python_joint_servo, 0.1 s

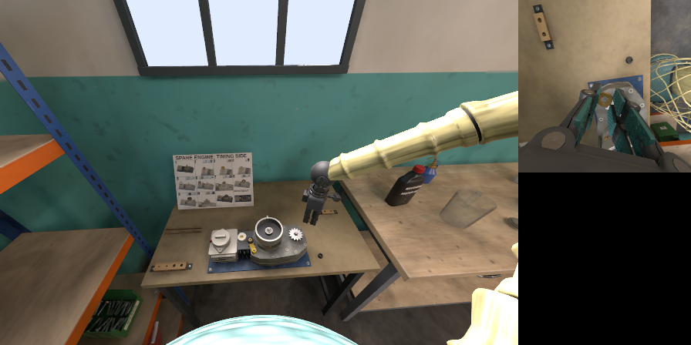R joints 137 43 26 129 -78 -49 -2, 571 -252 990, 2 1 -100, -90 43 -1, 22. Torso joints 713. Camera 136 -8 1575, 79 -6 -61, -7 -100 0
arm.servo_j([2.393, 0.748, 0.448, 2.247, -1.364, -0.856, -0.032])
arm.gripper.move(0.022)
torso.move(0.713)

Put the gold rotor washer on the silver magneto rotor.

arm.servo_j([2.379, 0.658, 0.523, 2.262, -1.311, -0.848, 0.074])
arm.gripper.move(0.000)
